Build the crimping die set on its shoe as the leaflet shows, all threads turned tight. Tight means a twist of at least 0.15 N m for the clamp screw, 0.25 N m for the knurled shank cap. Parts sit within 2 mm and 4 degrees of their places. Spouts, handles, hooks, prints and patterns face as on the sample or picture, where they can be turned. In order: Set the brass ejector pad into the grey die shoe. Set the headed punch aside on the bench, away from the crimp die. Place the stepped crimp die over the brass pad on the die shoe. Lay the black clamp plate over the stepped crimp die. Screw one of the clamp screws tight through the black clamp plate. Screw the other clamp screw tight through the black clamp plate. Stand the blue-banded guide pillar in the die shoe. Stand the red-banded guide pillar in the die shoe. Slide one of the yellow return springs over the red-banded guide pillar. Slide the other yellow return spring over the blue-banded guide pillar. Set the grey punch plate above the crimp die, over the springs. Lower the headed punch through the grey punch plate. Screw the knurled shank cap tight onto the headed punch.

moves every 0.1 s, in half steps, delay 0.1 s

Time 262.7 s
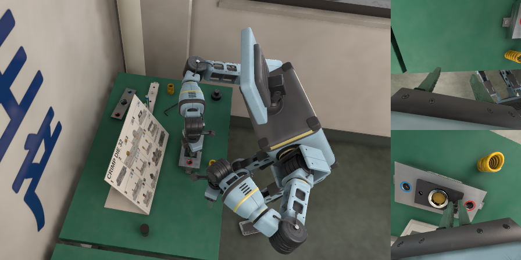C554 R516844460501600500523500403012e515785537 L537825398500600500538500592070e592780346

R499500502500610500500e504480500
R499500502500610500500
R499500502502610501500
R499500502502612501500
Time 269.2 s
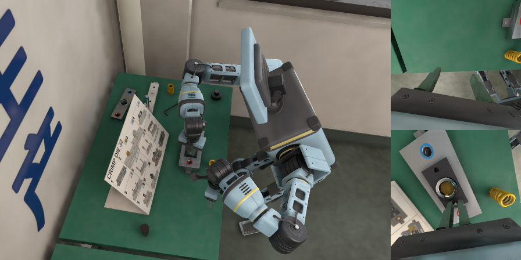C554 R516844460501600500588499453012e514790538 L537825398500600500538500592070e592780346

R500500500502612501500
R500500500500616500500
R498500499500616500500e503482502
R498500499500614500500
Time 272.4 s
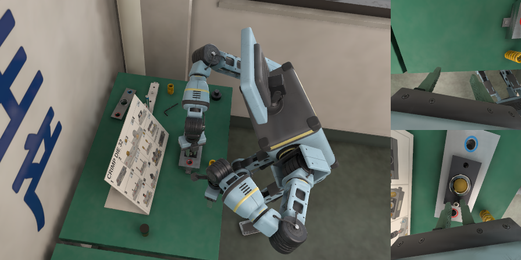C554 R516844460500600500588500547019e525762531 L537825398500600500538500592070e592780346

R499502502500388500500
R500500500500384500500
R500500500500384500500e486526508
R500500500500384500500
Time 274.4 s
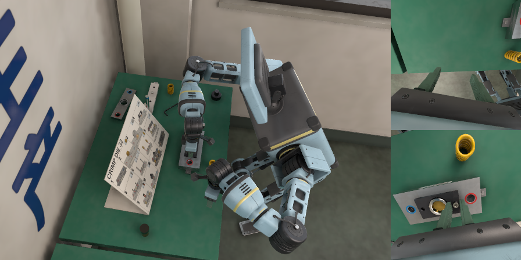C554 R516844460500600500514500401019e515787537 L537825398500600500538500592070e592780346

R500500500500384500500e498510499
R500500500500384500500
R500500500500384500500
R500502500500392500500
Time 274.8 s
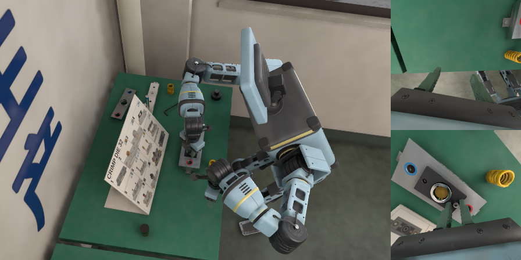C554 R516844460500600500585500447019e515790537 L537825398500600500538500592070e592780346

R500502500500432500500
R500500500500474500500
hold
hold
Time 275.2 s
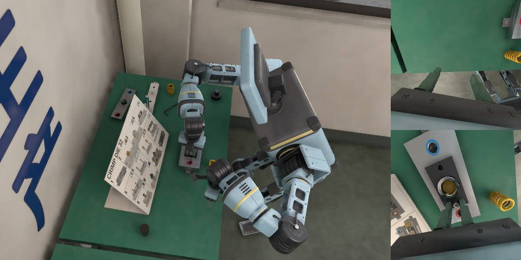C554 R516844460501600500597499475019e514791537 L537825398500600500538500592070e592780346

R500500500500504500481
R500500500500516500500
R500500500502554501500e501488498
R500500500502594501500
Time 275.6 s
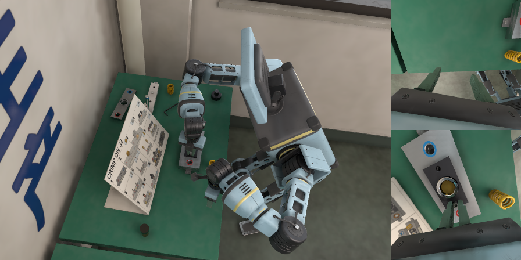C554 R516844460501600500591499458011e515790537 L537825398500600500538500592070e592780346

R500500500500612500500
R500500500500616500500e503484499
R500500500500616500500
R500500500500616500500
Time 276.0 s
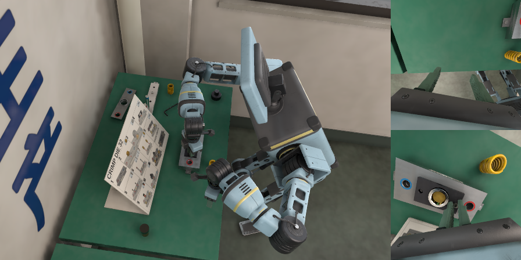C554 R516844460501600500527500404011e515787537 L537825398500600500538500592070e592779346

R500498500502616501500e504484498
R500498500502616501500 Le502498501
R500498500499616502500
R500498500499618502500
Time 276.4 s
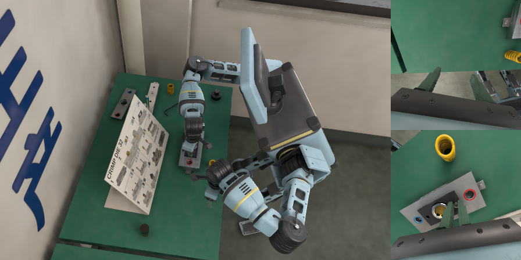C554 R516844460500600500444500417011e516784537 L537825398500600500538500592070e593779346

R500498500500618500500e506478494
R498498499500616500500
R498498499500616500500
R498498499500616500500
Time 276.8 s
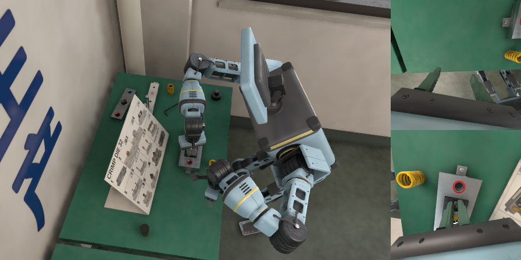C554 R516844460501600500400501491011e517780537 L537825398500600500538500592070e593779346

R498498499500616500500e508476495
R498498499500616500500
R498498499500618500500
R498498499502616501500
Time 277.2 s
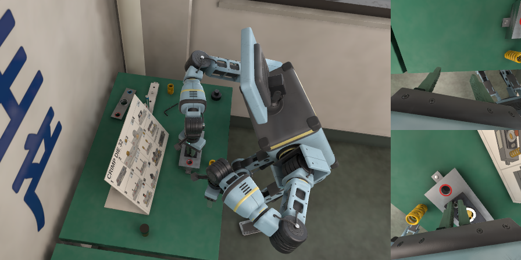C554 R516844460501600500429501571011e518776536 L537825398500600500538500592070e593779346

R498498499502616501500e511472493
R498498499499616502500
R498496499501616503500
R498496499502616501500e516466489
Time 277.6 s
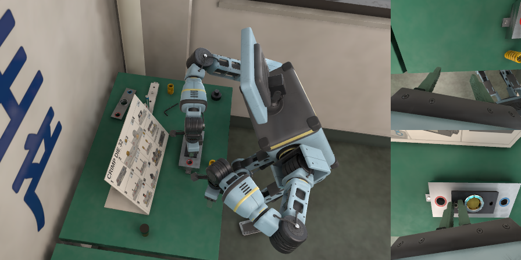C554 R516844460501600500508500600011e520770535 L537825398500600500538500592070e593779346

R498496499500618500500
R498496499499616502500
R498496499499616502500
R498496499500608500500
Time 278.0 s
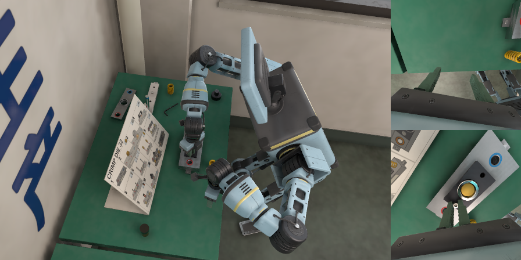C554 R516844460501600500582499557011e524764533 L537825398500600500538500592070e593779346

R498496499500568500500
hold
R498496499499504502500
hold
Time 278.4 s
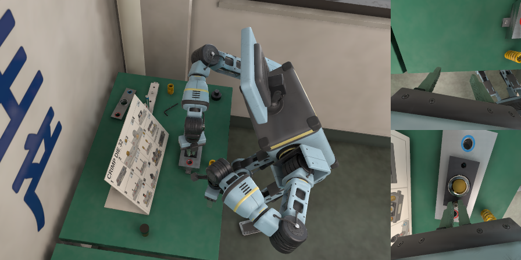C554 R516844460501600500595499530011e525761532 L537825398500600500538500592070e593779346

hold
R498496499500496500510
R498496499500486500508
R500496500500446500500
R502502501500406500500e488520509
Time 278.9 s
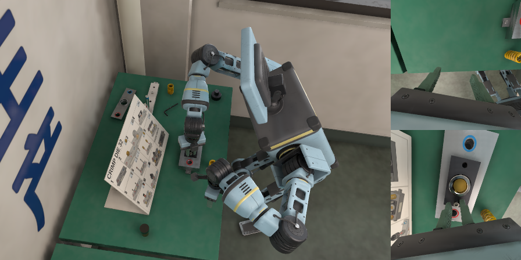C554 R516844460501600500592499539019e524763532 L537825398500600500538500592070e593779346

R500502500500386500500
R500500500500384500500
R500500500500384500500
R500502500500384500500
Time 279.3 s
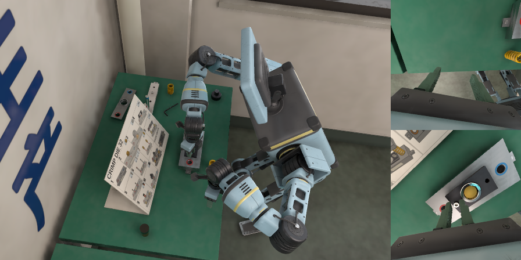C554 R516844460501600500533500594019e521769534 L537825398500600500538500592070e593779346

R500502500500384500500
R500500500500384500500e491520507
R502500501500384500500
R502500501500384500500
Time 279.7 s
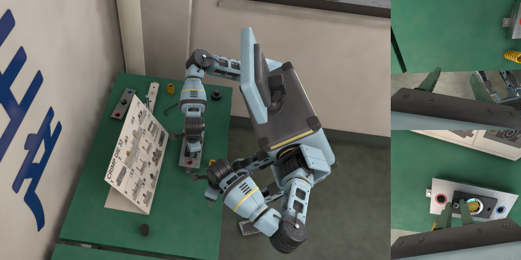C554 R516844460501600500449500586019e519774536 L537825398500600500538500592070e593779346

R500502500500384500500
R500500500500382500500
R500500500500384500500e494518506
R500500500500384500500
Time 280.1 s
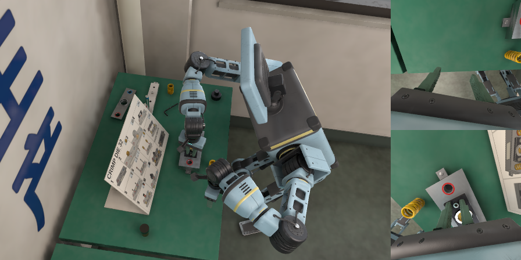C554 R516844460500600500401500515019e517780537 L537825398500600500538500592070e593779346

R500500500500384500500
R500502500501384498500e496514502
R500500500501382498500
R500500500500382500500
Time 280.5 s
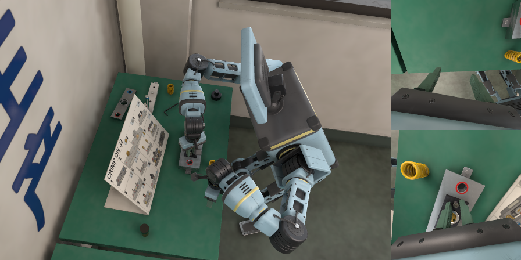C554 R516844460501600500425501434019e516783537 L537825398500600500538500592070e593779346

R500500500500384500500
R500500500500384500500
R500500500500384500500e497514501
R500500500500384500500
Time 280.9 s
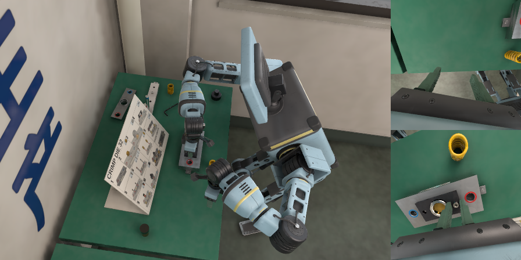C554 R516844460500600500503500400019e515787537 L537825398500600500538500592070e593779346

R500500500501384498500
R500500500501384498500e499508497
R501500498500382500500
R501500498500390500500
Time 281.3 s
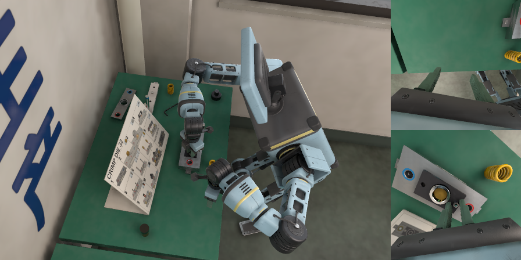C554 R516844460501600500579500438019e515790537 L537825398500600500538500592070e593779346

R500500500500432500500
R500500500500476500500
hold
hold
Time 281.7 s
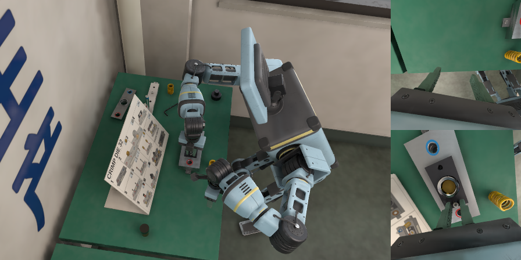C554 R516844460500600500597500476019e514791537 L537825398500600500538500592070e593779346

R500500500500504500481
R499500502500514500500
R500500500500554500500
R500500500500594500500e500488500
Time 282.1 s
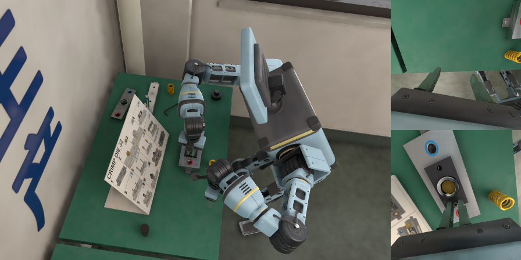C554 R516844460500600500594500466012e514791537 L537825398500600500538500592070e593779346

R500500500500612500500
R500500500500616500500
R500500500500616500500e503482502
R500500500500616500500
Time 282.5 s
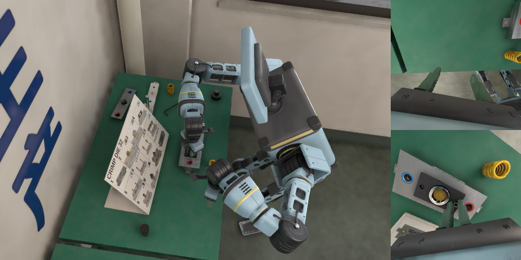C554 R516844460501600500538500408012e515787537 L537825398500600500538500592070e593779346

R500500500500618500500
R500500500502616501500
R500500500502616501500
R500500500500616500500e505476499
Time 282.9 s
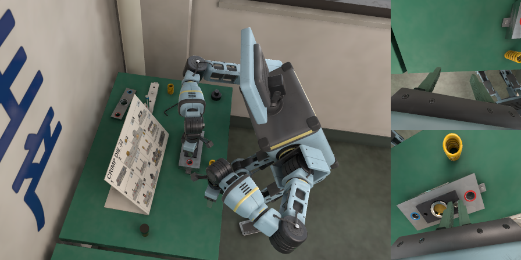C554 R516844460501600500454501411012e516785537 L537825398500600500538500592070e593779346

R501500498500618500500
R501500498500616500500
R501500498499616502500
R501500498499616502500
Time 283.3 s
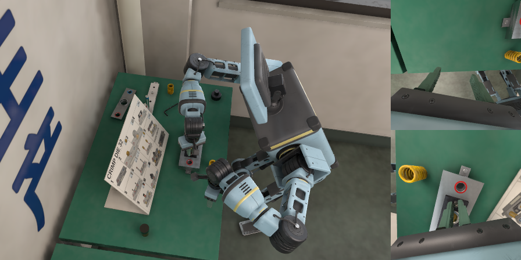C554 R516844460501600500402501479012e517780537 L537825398500600500538500592070e593779346

R498500499500616500500e507478497
R498500499500616500500
R498500499500616500500
R498500499500616500500
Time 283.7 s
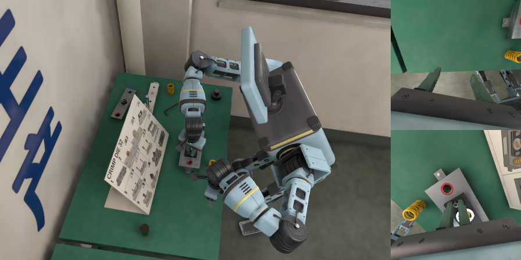C554 R516844460501600500421501562012e518776536 L537825398500600500538500592070e593779346

R498500499500618500500e511472493
R498500499502618501500
R498498499502616501500
R498498499501616503500
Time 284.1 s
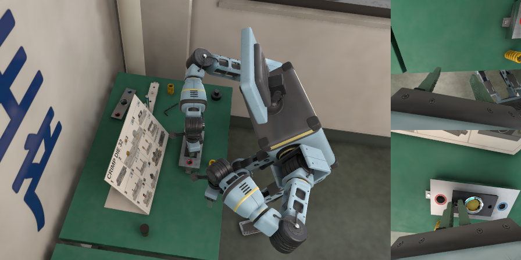C554 R516844460501600500497500600012e520770535 L537825398500600500538500592070e593779346

R498498499499616502500
R498498499500616500500e518466490
R498498499500616500500
R498498499500608500500
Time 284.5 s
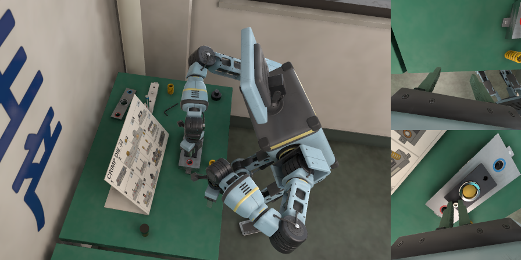C554 R516844460501600500575499566012e524764533 L537825398500600500538500592070e593779346

R497498501500568500500
hold
R498498499502504501500
hold
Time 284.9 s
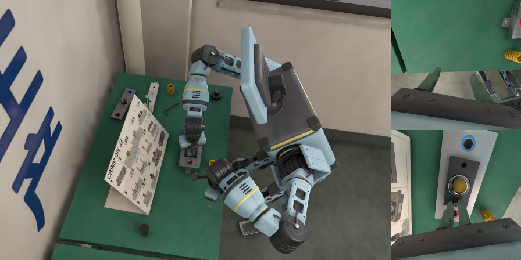C554 R516844460501600500595499530012e525762531 L537825398500600500538500592070e593779346

hold
R497498501500496500510
R497498501500484500507
R500500500500446500500
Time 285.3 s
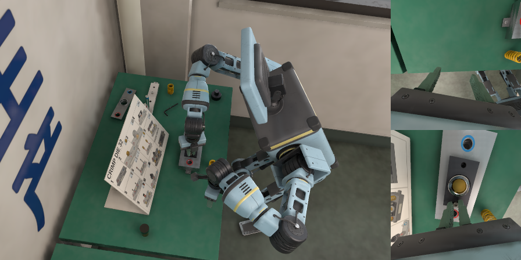C554 R516844460501600500595499532022e525762532 L537825398500600500538500592070e593779346

R502500501500408500500
R502500501500390500500
R500500500500388500500
R500502500500388500500
